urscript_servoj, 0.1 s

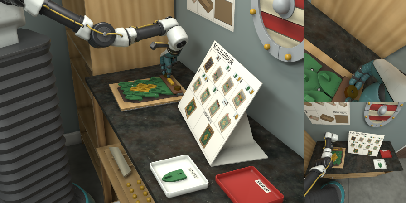R joints 43 28 47 57 -87 -81, 539 -395 49, 0 0 -100, 46 89 0, 24, tips 16 26 124, 24 65 125, 6 64 125, -10 42 56, -22 42 51. Torso joints 456. Base. Camera -688 -1567 748, 62 65 -44, 71 -71 -4
servoj([0.7452, 0.4882, 0.8277, 0.9870, -1.5215, -1.4130])
rq_move(193)
set_thumb([0.016, 0.026, 0.124])
set_index([0.024, 0.065, 0.125])
set_middle([0.006, 0.064, 0.125])
set_ring([-0.010, 0.042, 0.056])
set_little([-0.022, 0.042, 0.051])
set_torso([0.456])
set_base([0.000, 0.000, 0.0000])

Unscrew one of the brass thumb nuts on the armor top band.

servoj([0.5795, 0.5185, 1.0780, 1.0040, -1.3968, -1.0973])
rq_move(177)
set_thumb([0.016, 0.024, 0.124])
set_index([0.024, 0.069, 0.125])
set_middle([0.006, 0.067, 0.125])
set_little([-0.021, 0.042, 0.051])
